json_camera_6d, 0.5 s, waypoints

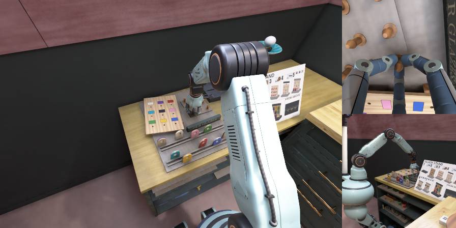R 131 -14 886, 4 59 81, -40 75 -53, 7, tips 0 -11 146, 10 6 147, -10 7 146. Base. Camera 697, 0 -66 -75
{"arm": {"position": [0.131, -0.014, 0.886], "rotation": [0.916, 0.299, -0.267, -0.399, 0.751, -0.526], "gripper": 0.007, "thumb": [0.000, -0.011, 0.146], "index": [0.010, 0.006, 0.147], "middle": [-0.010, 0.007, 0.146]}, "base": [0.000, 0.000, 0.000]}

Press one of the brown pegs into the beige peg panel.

{"arm": {"position": [0.123, -0.039, 0.864], "rotation": [0.916, 0.299, -0.267, -0.399, 0.751, -0.526], "gripper": 0.000, "thumb": [0.000, -0.007, 0.144], "index": [0.005, 0.003, 0.144], "middle": [-0.006, 0.004, 0.144]}, "base": [0.000, 0.000, 0.000]}
